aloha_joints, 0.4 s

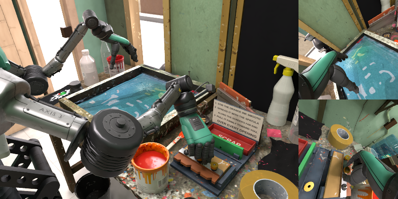R joints 58 41 -63 77 36 -108 128, 523 -352 79, -1 2 -100, -19 -98 -2, 17, tips 15 24 124, 15 70 125, 7 43 74, -10 40 66, -21 39 60. L joints 38 7 -18 107 5 -99 20, 555 125 235, 0 0 -100, -100 0 0, 96, tips 15 12 123, 21 -106 124, 4 -106 125, -13 -107 122, -28 -104 102. Torso joints 259. Base. Camera 118 -705 597, 48 72 -51, 81 -58 -7
[0.659, 0.125, -0.319, 1.862, 0.089, -1.732, 0.345, 1.00, 0.015, 0.012, 0.123, 0.021, -0.106, 0.124, 0.004, -0.106, 0.125, -0.013, -0.107, 0.122, -0.028, -0.104, 0.102, 1.017, 0.720, -1.097, 1.351, 0.625, -1.886, 2.240, 0.18, 0.015, 0.024, 0.124, 0.015, 0.070, 0.125, 0.007, 0.043, 0.074, -0.010, 0.040, 0.066, -0.021, 0.039, 0.060, 0.259, 0.000, 0.000, 0.000]

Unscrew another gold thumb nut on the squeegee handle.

[0.659, 0.125, -0.319, 1.862, 0.089, -1.733, 0.345, 1.00, 0.015, 0.012, 0.123, 0.021, -0.106, 0.124, 0.004, -0.106, 0.125, -0.013, -0.107, 0.122, -0.028, -0.104, 0.102, 1.018, 0.719, -1.097, 1.350, 0.626, -1.886, 2.237, 0.11, 0.015, 0.028, 0.124, 0.015, 0.064, 0.125, 0.006, 0.043, 0.075, -0.010, 0.040, 0.066, -0.021, 0.039, 0.060, 0.259, 0.000, 0.000, 0.000]
